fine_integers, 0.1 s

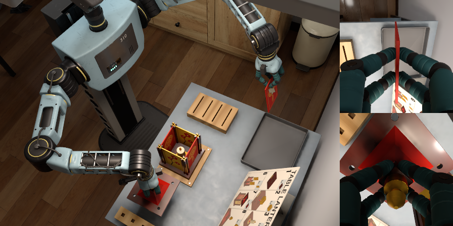R 501 -289 157, 0 0 -100, -82 57 0, 4, tips 19 -10 130, 19 10 131, -19 11 130, -19 -12 131. L 628 263 264, 24 5 -97, 96 16 25, 0, tips 19 7 130, 19 -6 130, -19 -6 130, -19 7 130. Base. Camera 888 -453 1317, -39 32 -86, 77 63 -11
50115,-28898,15728,-14594,27780,-5,410,1944,-1046,12963,1857,985,13066,-1857,1058,13019,-1857,-1166,13054,62809,26332,26408,19205,22706,2930,0,1856,745,13050,1857,-580,12980,-1857,-593,12996,-1857,719,13013,0,0,0

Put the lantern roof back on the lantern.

50008,-28216,23258,-14580,27833,28,0,1841,777,11988,1857,-2128,10997,-1807,-1858,11145,-1757,2015,11067,67144,21488,22708,18220,21505,4823,0,1856,-1076,12126,1857,2382,10808,-1857,2401,10799,-1857,-2374,10882,-18,9,0
